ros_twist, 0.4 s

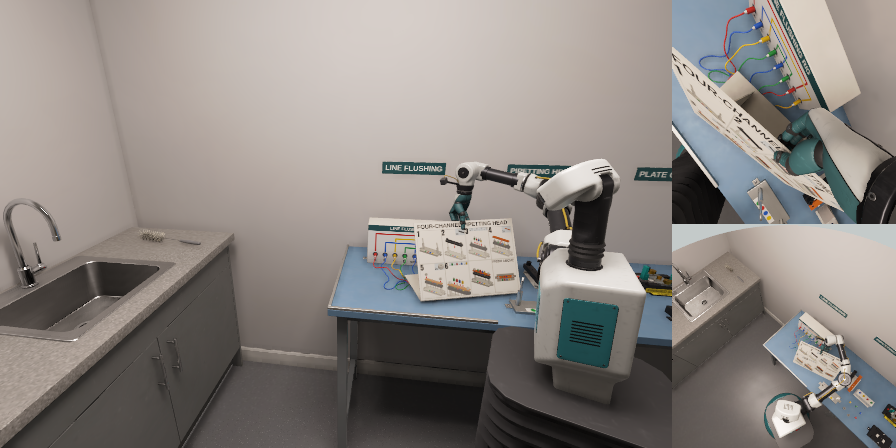R 352 -504 257, -42 46 -78, 56 -55 -62, 0, tips 16 39 124, 23 52 125, 6 50 126, -12 48 120, -27 48 109. Base. Camera 188 870 746, 44 -83 -34, -88 -47 0

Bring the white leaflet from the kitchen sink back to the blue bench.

twist: {linear: {x: 0.002, y: 0.003, z: -0.024}, angular: {x: 0.00, y: 0.00, z: 0.00}}
gripper: {position: 0.000}
thumb: {thumb_x: 0.000, thumb_y: 0.000, thumb_z: 0.000}
index: {index_x: 0.000, index_y: 0.000, index_z: 0.000}
middle: {middle_x: 0.000, middle_y: 0.000, middle_z: 0.000}
ring: {ring_x: 0.000, ring_y: 0.000, ring_z: 0.000}
little: {little_x: 0.000, little_y: 0.000, little_z: 0.000}
cmd_vel: {linear: {x: 0.000, y: 0.000}, angular: {z: 0.000}}
